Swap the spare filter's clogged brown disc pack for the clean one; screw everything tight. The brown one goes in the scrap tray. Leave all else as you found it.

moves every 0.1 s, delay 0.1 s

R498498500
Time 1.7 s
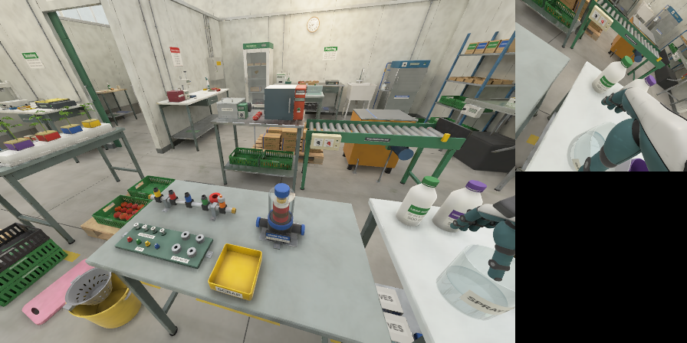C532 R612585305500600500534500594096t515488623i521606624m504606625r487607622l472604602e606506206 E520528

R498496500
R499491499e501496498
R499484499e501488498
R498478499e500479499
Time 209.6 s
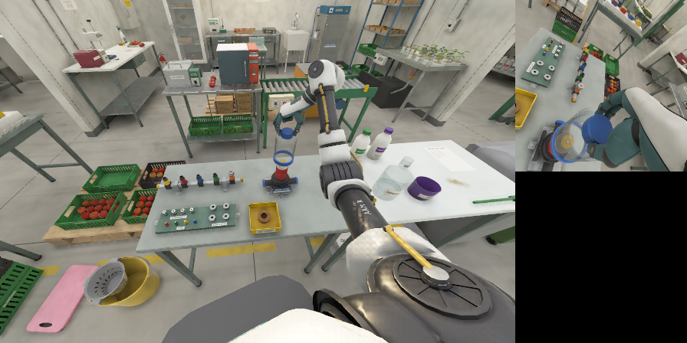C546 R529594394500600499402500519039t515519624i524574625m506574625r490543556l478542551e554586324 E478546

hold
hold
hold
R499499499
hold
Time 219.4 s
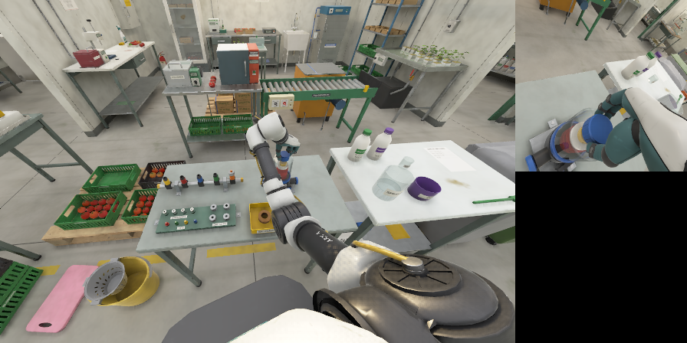C546 R529624394499600501584501555039t516520624i524574626m506574625r490542556l478542551e522609308 E478546

R501498498500550499500
R501498497500532500500
R501498497500513500500
hold
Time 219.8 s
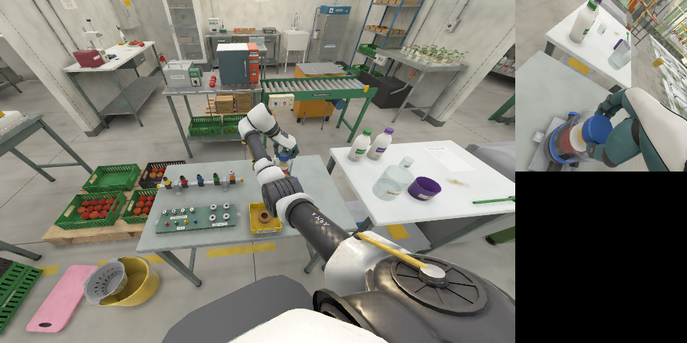C546 R529624394500600501600500493040t516519624i524574626m506574625r490542556l478542550e516594318 E478546

hold
R500498497500499500500t501522495i498489498m500490497
R500498498500497500500t500508499i499496499m500497499
R500498498500489500500t500499500i500501500m500501500
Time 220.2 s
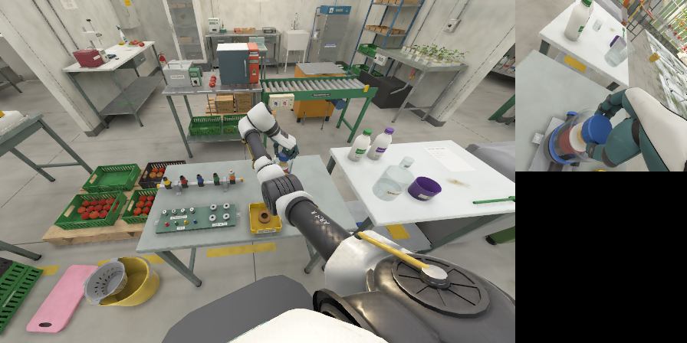C546 R529624394501600501600500491040t516519624i524574626m506574625r490542556l478542550e516593318 E478546

R500498498500479501500t499497500i500503500m500503500
R500499498500465501500t499496500i500505500m500505500
R500499499500452500500t498495500i500506500m500507500r500500503l500499503
R500499499500444499500i500504500m500504500r500499504
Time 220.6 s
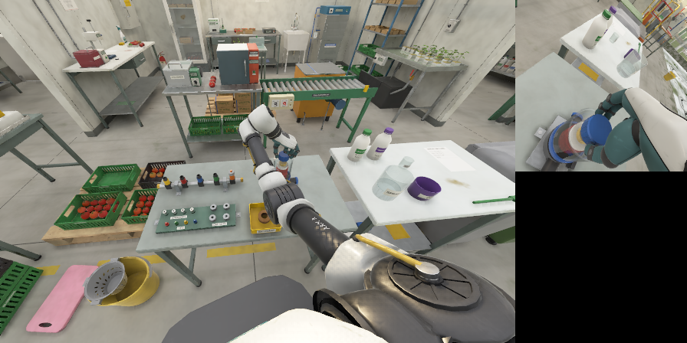C546 R529624394499600500598501518047t516515625i524577626m506577625r490542556l478542550e518601314 E478546

R500498499501441500500t499499500m500501500r500500505l501498506
R499498498501441500500r500500504l500499503
R499498498500440500500r500500504
R499498499500441500500r500500502l500500502
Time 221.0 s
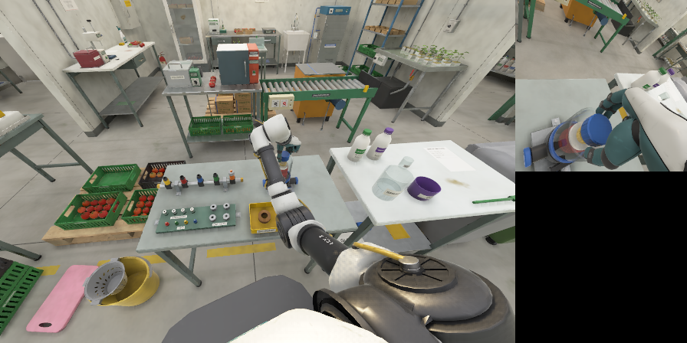C546 R529624394500600500555500583053t515512625i524581626m506581625r490542561l478540556e528614304 E478546

R499498499500443500500t500501500r500500502
R499498499500444501500
R499498499500444501500r500499501l500500502
R499498498500443501500r500499501
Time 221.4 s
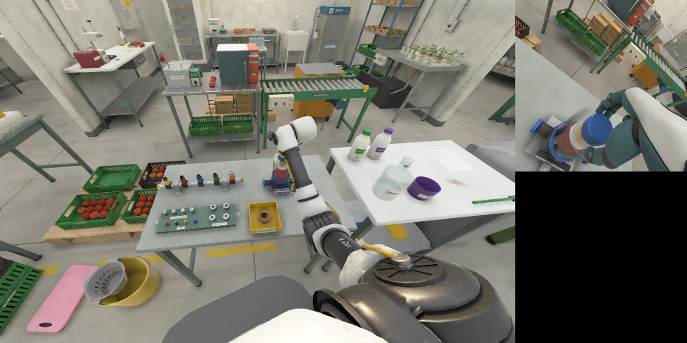C546 R529624394501600500477500597052t515513625i524581626m506580625r490542564l478540558e548615304 E478546

R500498498499441501500l501500501
R500498499499442501500r500499501l501500501
R500497500499444501500
R499497499500450501500
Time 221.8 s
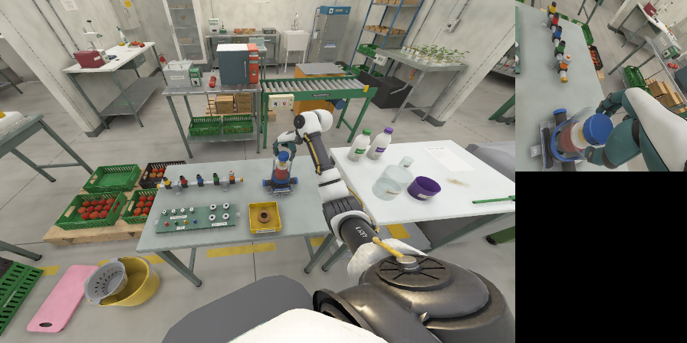C546 R529624394501600500414501551052t515513625i524581626m506580625r490541565l479539559e558605311 E478546

R498497498500457501500
R499498498500462501500
R499497498500468500500
R499497498500480500500
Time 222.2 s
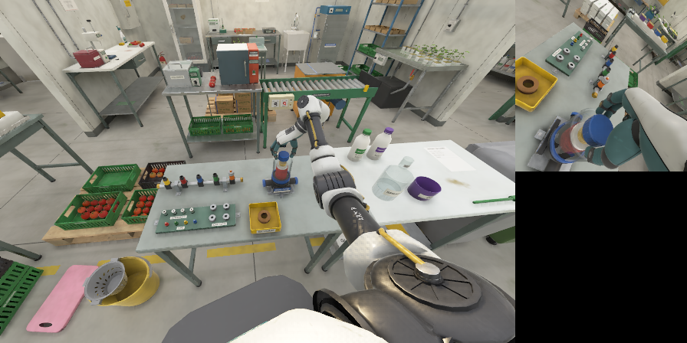C546 R529624394500600499401500489052t515513625i524581626m506580625r490540566l479539560e550591323 E478546

hold
hold
hold
hold
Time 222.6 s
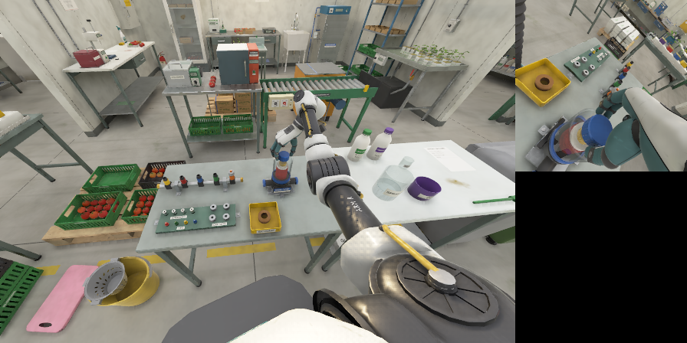C546 R529624394500600499404499472052t515513625i524581626m506580625r490540566l479539560e545584327 E478546

Rt500501500i500499500m500499500
Rt500505500i500495500m500495500
R499498497500502500500
Rt500505500i500494500m500495500
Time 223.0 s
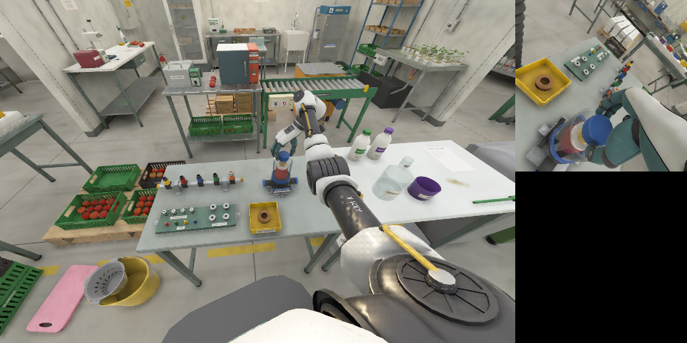C546 R529624394500600499404500472047t515516625i524578626m506578625r490540566l479539560e545584327 E478546

R500498498501502500500t499500500i500494500m500495500
R500498498501502500500t500499500i500494500m500499500
R500498498500504500500t501510498i499495499m500495498r500500499l500500499
R500499498500511500500t502522495i498491498m500491497r500500497l500500497
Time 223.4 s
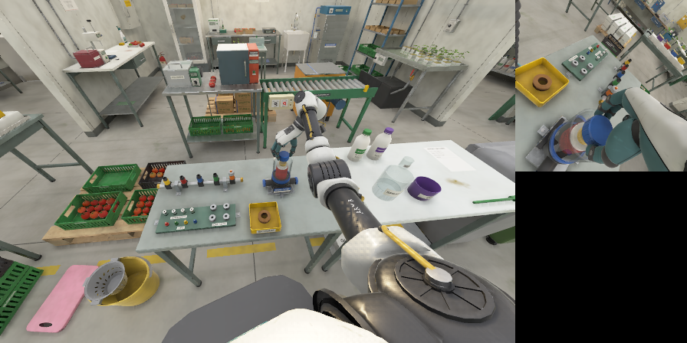C546 R529624394500600500403500476043t515516625i525574626m506575626r490540566l479539560e547586326 E478546

R501498499500521500500t503530492i498486496m500486495
R501498499500533499500r500500497
R500498498500542500500i498483496m500485496r500500497l501501498
R500498498501548500500l501501498
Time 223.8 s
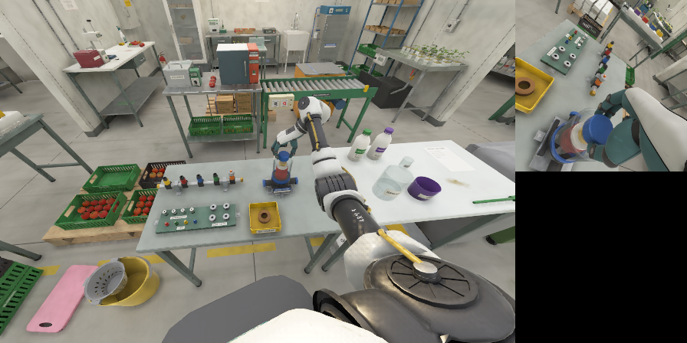C546 R529624394500600499400500510040t515519624i525574625m506575625r490540562l479540557e552594321 E478546

R500498498500552500500r500500497l501501498
R500498499500556500500m499484495r500500497l500500498
R500498499500558500500
R500498498501558499500t504528492r500501498l500500498
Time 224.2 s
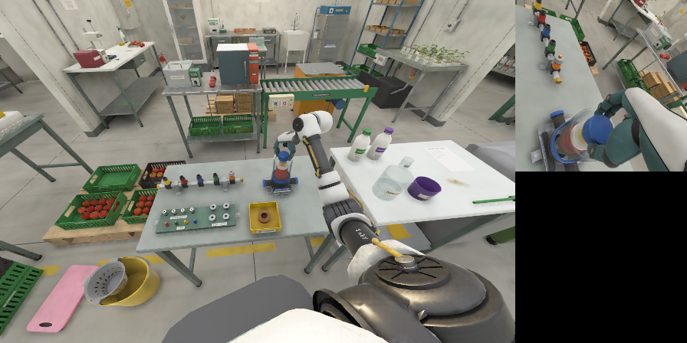C546 R529624394499600499433500574039t515519624i525574625m506575625r490540559l479540554e559608308 E478546

R500498498500557499500
R500498498500557499500
R501498499500558499500r499501499l500501499
R501498498500559499500
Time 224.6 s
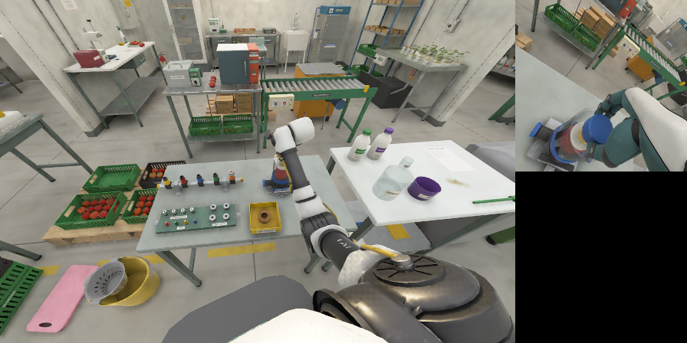C546 R529624394499600500506500600039t515519624i525574625m506574625r490541558l479541552e544617302 E478546

R500498498500558499500
R500498498499559499500t501528492r500501499l500501499
R500498498499558499500
R500498498500558499500
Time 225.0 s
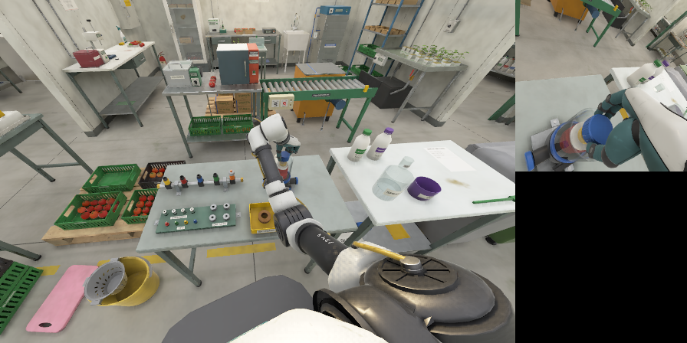C546 R529624394499600500578501563039t516519624i525574625m506574625r490542556l478542551e525612306 E478546

R500498497500555499500
R501498497500550500500
R501498497500532500500
hold
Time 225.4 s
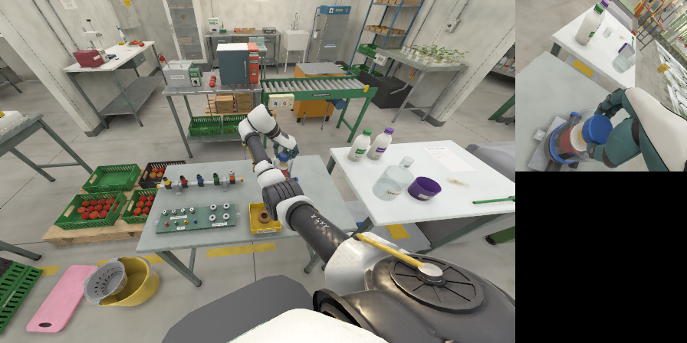C546 R529625394500600501600500496039t515519624i525573625m506574625r490542556l478542551e517597316 E478546

hold
hold
Rt500515497i499492498m500493498
R500498497500497500500t499500500i499500500m500500501
R500498497500490500500t500498500i500502500m500502500
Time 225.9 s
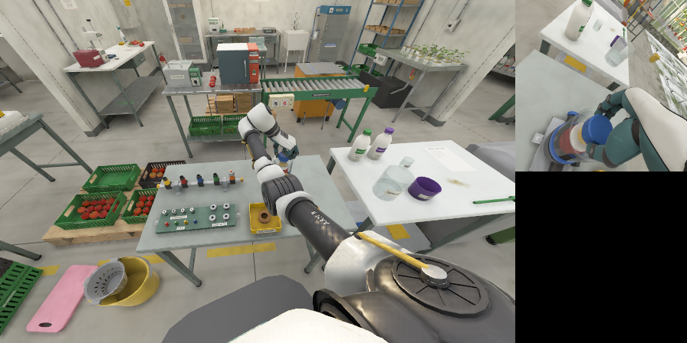C546 R529625394500600501600500491040t516518624i525573625m506574625r490542556l478542551e516594318 E478546

R500498498500480501500t499497500i500504500m500504500
R500498498500464501500t499495500i500507500m500507500r500499502l500499501
R500498499500451500500i499506500r500497503l501498505
R500499499500444500500t500498500i499503500m500502500r500499506l500498503
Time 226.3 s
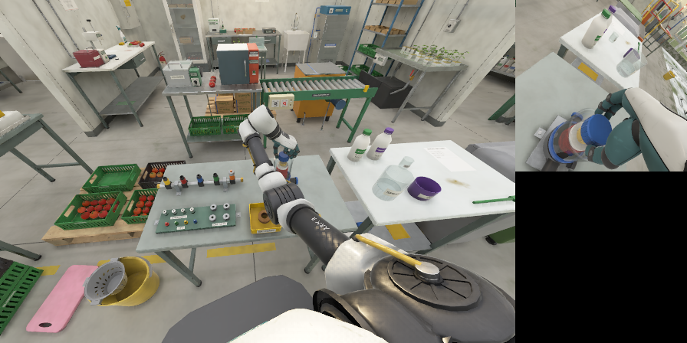C546 R529624394499600500598500518048t515514624i525578626m506578625r490542556l478542551e518601314 E478546

R500499499500441500500r500499504l501498505
R500499499501440500500t500501500r500500503l500499504
R499498499501440500500r500500502l501499504
R499498499500442500500r500500502
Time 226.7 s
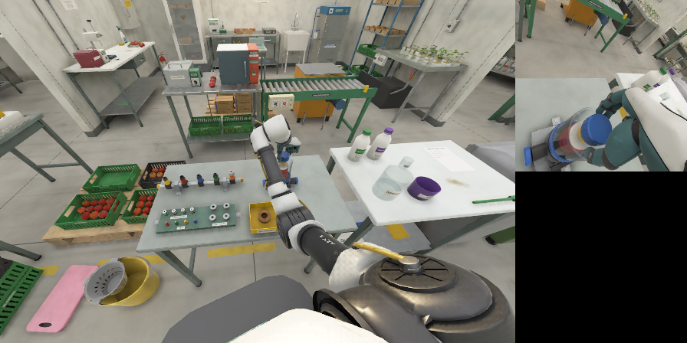C546 R529625394499600500555500584053t515512624i524581626m506580625r490540562l478539557e528614304 E478546

R499498499500443500500r500500502
R499498498500444501500r500500502l500500501
R499498498500444501500r500500502
R499498498500442501500
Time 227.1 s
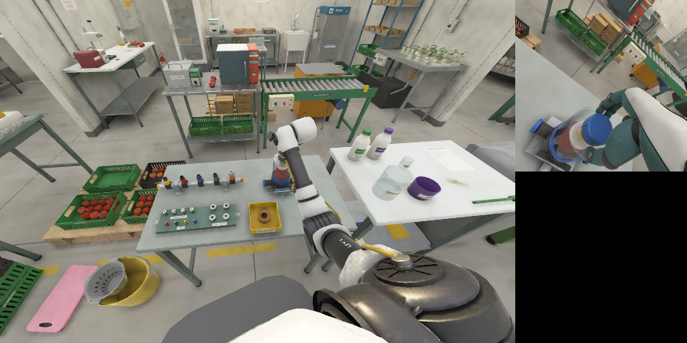C546 R529625394500600500477500597052t515513624i524581626m506580625r490540564l479539559e548616303 E478546

R499497499500441501500
R500497499499442501500
R500497499499445501500
R499498499500450501500
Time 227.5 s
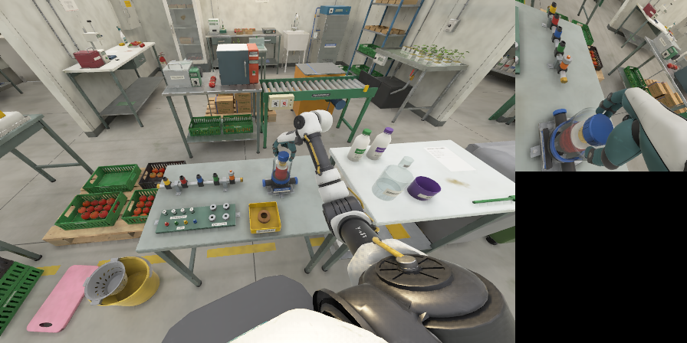C546 R529625394501600500414501551052t515513624i524581626m506580625r490540566l478539560e558605311 E478546

R499498499500457501500
R499498498500463500500
R500497498500468500500
R499497498500480500500
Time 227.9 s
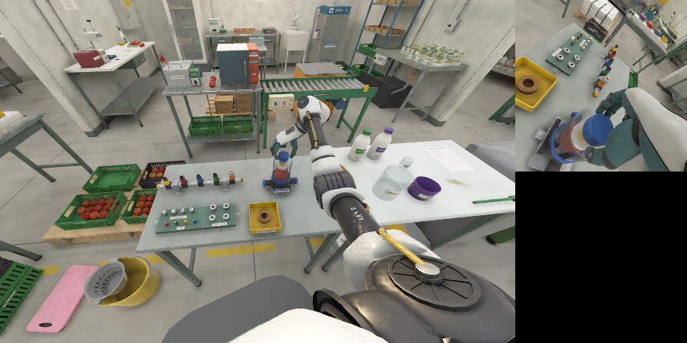C546 R529625394500600499401500490052t515513624i524581626m506580625r490540566l478539560e550591323 E478546

hold
hold
hold
R500498497
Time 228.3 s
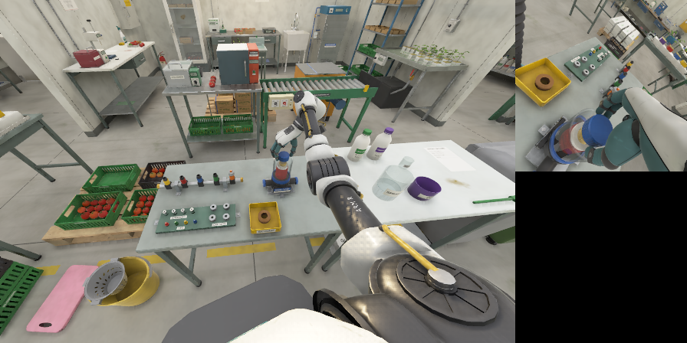C546 R529624394500600499404499472052t515513624i524581626m506580625r490540566l478539560e545584326 E478546

Rt500501500i500499500m500499500
Rt500505500i500495500m500495500
R499498498500501500500
R499498498500502500500t500505500i500495500m500495500
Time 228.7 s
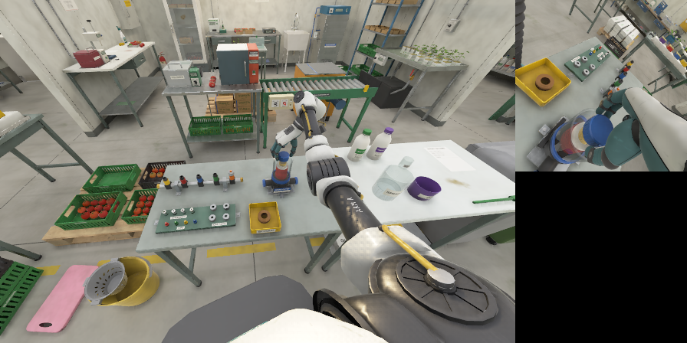C546 R529625394500600499404500472050t515514624i524579626m506579625r490540566l478539560e545585326 E478546

R500498498501502500500t500504500i500495500m500495500
R500498498501502500500t500499500i500494500m500499500
R500498498500502500500t500506499i499497499m500496499
R500498498500508500500t501517497i499492498m500491497r500501498l501501498
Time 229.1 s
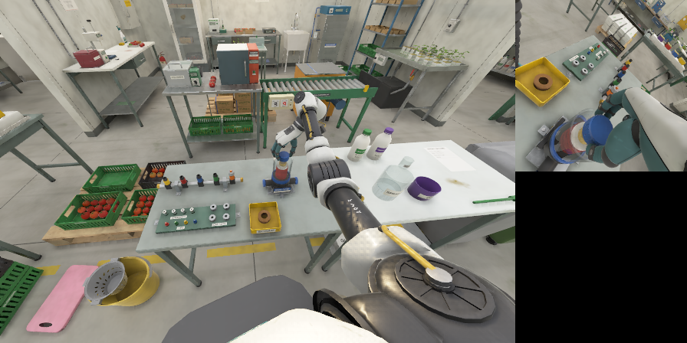C546 R529624394500600500403500475043t515517625i524575626m506576626r490540566l479539560e546586326 E478546

R500498499500517500500t502528493i498488497m500486495r500500497
R500498499500528500500t503529492i498486497m500486495l501500497
R500498498500538500500t503529492i498485497m499484495r500500497l500500497
R500498498500545500500r500500497
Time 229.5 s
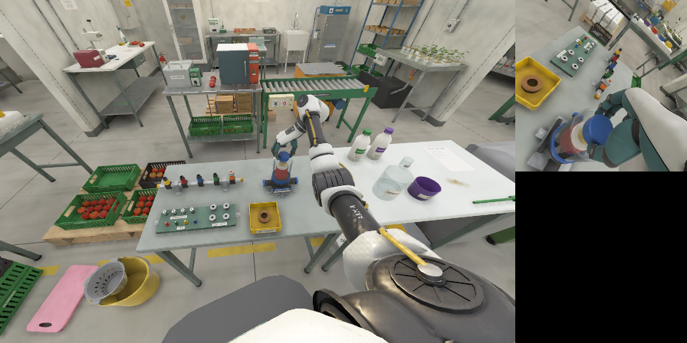C546 R529625394500600499400500497040t515519624i524574625m506575625r490540563l479540558e551593321 E478546

R500498498500551500500r500500497l500500498
R500498499500554500500m500484495r500500497l500501498
R500498499501557499500
R500498499501558499500t504528492r500501497l500501498
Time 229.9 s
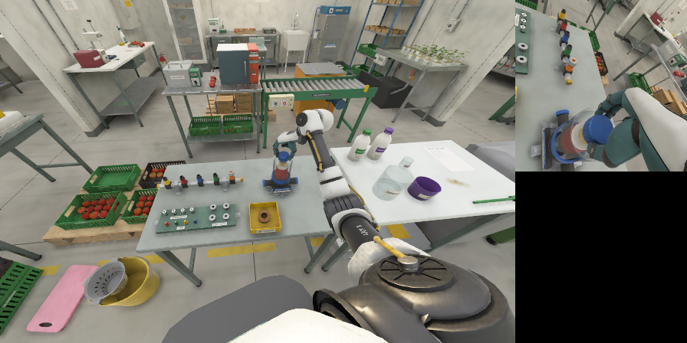C546 R529625394499600499420500560040t515520624i524574625m506575625r490540560l479540555e559607309 E478546

R500498499500558500500
R500498499500557500500l500501498
R500498498500557499500
R500498498500558499500t502528492r499501499
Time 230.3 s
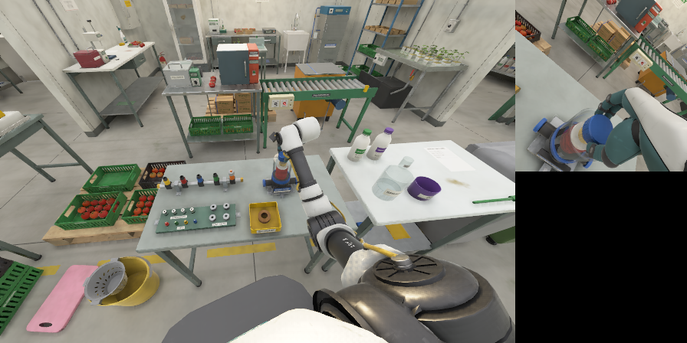C546 R529625394498600500489500599040t516519624i524574625m506574625r490541557l478541552e546616303 E478546

R501498498500559499500
R501498498499559499500
R501498498499559499500r500502499l500500499
R501498498499559499500
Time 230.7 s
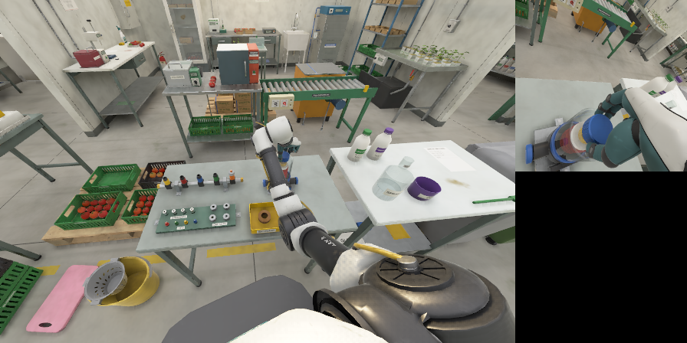C546 R529625394499600500564501576040t516519624i525574625m506574625r490542556l478542552e526613305 E478546

R500498498500556499500
R500498498500553499500
R501498497500539499500
R501497497500519500500
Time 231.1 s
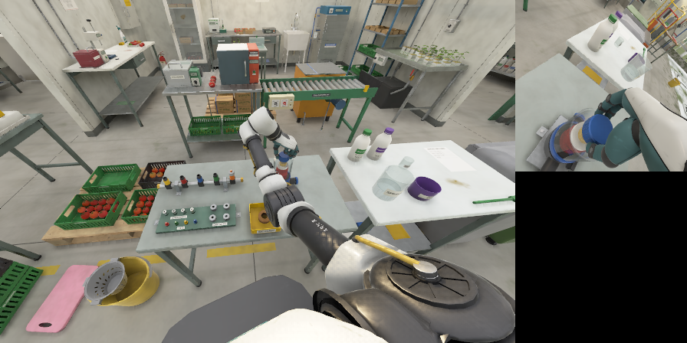C546 R529625394500600500600500507040t516519624i525574625m506574625r490543556l478542551e517598315 E478546

hold
hold
Rt500528493m500487496
R500498497500499500500t500514498i499493499m500494499
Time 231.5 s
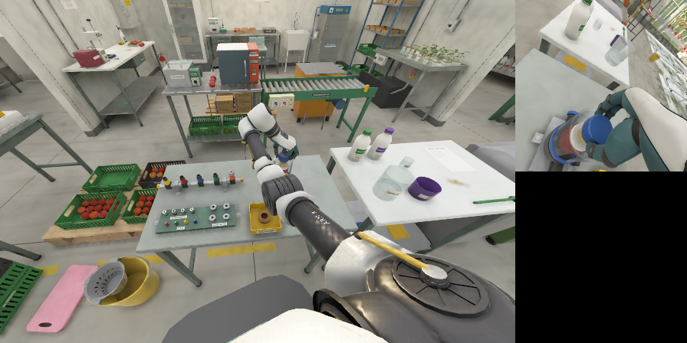C546 R529625394500600500600500490040t517519624i524574625m506574625r490543556l478542551e516594318 E478546

R500498497500497500500t499500500i500501500m500501500
R500498497500489500500t500498500i500503500m500502500
R500498498500479500500t499496500i500504500m500504500
R499498499500464500500t499495500i500506500m500507500r500498502l501499502
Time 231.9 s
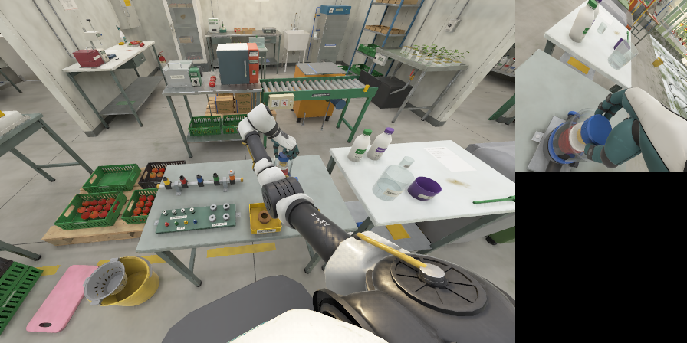C546 R529625394500600500600500500044t517516625i525576625m506575625r490543556l478542551e516595317 E478546

R499499499500452500500t498496500i499504500m500505500r500499504l500499503
R500499499500444500500t499499500m500502500r500498507l501497504
R501499499501442500500l501499505
R500498499501442500500r500500504
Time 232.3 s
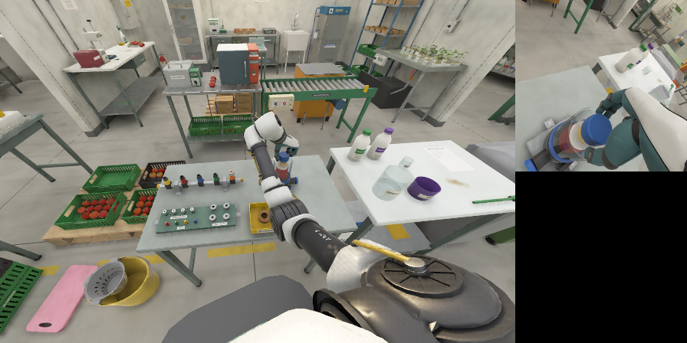C546 R529625394500600500578500563053t516512625i524580625m506581626r490541561l478539554e522609308 E478546

R499498498500441500500r500500502l500500503
R499498498500442500500r500500502
R499498499500442501500l500500502
R499498499500443501500r500500502
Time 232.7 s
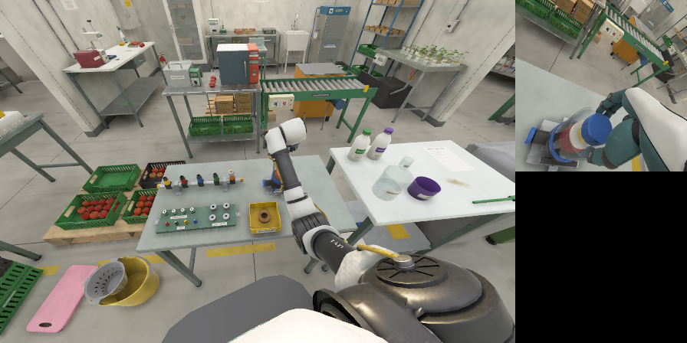C546 R529625394500600500507500600052t516513625i524580625m506580626r490541564l478539558e537617302 E478546

R499498498500443501500r500499501
R499498498500443501500r500499501
R500498499500443501500
R500498499499442501500
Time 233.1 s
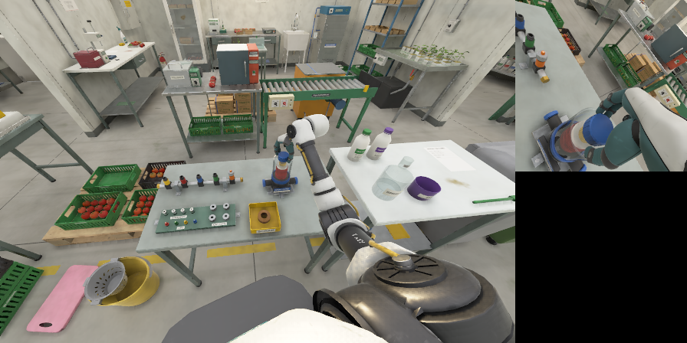C546 R529625394500600500433500574052t516513625i524580625m506580626r490540566l478539559e556612306 E478546

R500498499499444501500
R499497499500449501500
R499497499500458501500
R499497498500463500500
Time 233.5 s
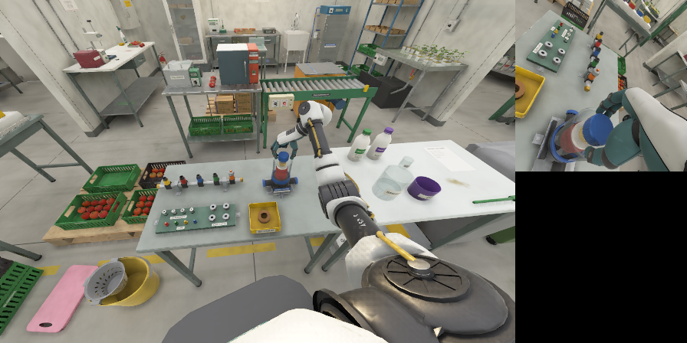C546 R529625394500600500400500509052t516513625i524580625m506580626r490540566l478539559e555598317 E478546

R499497498500468500500
R499497497500480500500
hold
hold
